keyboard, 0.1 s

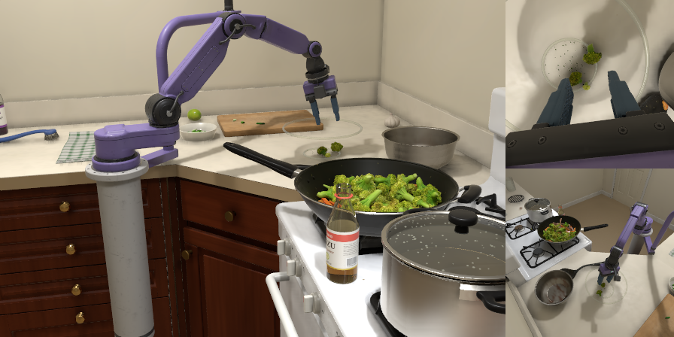R 217 431 1740, 24 97 4, 96 -23 -17, 49. Camera 1463, -1 32 95, 100 3 0

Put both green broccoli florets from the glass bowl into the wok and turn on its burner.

> d3 f9 w2 e2
